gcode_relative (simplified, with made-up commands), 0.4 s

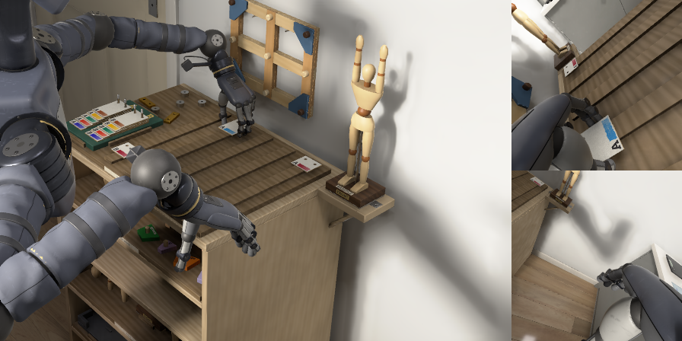R 341 -360 257, 0 0 -100, 94 34 0, 96, tips 15 -12 123, 21 106 124, 4 106 125, -13 107 122, -28 104 102. L 554 456 30, 0 -1 -100, -49 87 -1, 55, tips 15 -11 124, 24 -81 125, 7 -80 126, -10 -41 66, -22 -39 59. Base. Camera 126 -1453 1109, 21 82 -53, 97 -23 4

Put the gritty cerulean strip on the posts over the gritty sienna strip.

T2 G91 G1 X0.0 Y0.0 Z0.0 A0.0 B0.0 C0.0 S36.7
T2 M100 (thumb) 0.9 -15.1 -2.0
T2 M100 (index) -0.9 5.5 -0.9
T2 M100 (middle) -0.9 2.4 -1.6
T2 M100 (ring) 0.1 0.1 -1.7
T2 M100 (little) 0.3 -0.3 -2.8
